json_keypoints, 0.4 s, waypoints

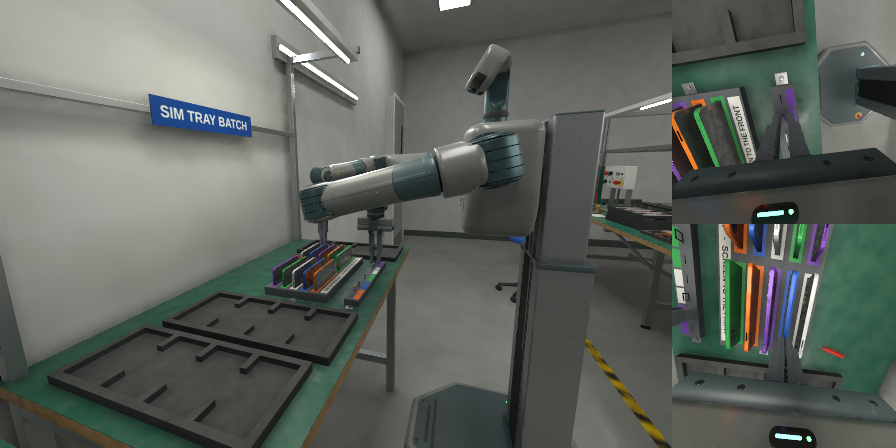R 641 -83 901, 0 0 -100, 100 1 0, 2. L 421 -69 842, 0 0 -100, -100 0 0, 14. Base. Camera 152 997 1193, 37 -91 -19, -93 -37 -2
{"right": {"points": [641.2, -83.2, 1021.4, 630.5, -83.3, 901.4, 652.1, -83.1, 901.5]}, "left": {"points": [420.3, -68.9, 961.7, 403.8, -68.7, 841.6, 437.3, -68.5, 841.7]}, "base": [0.0, 0.0, 0.000]}

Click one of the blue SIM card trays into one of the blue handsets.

{"right": {"points": [641.0, -83.4, 1018.8, 631.2, -83.6, 898.8, 651.2, -83.5, 898.8]}, "left": {"points": [420.2, -69.0, 961.7, 403.7, -68.9, 841.7, 437.2, -68.7, 841.8]}, "base": [0.0, 0.1, 0.000]}
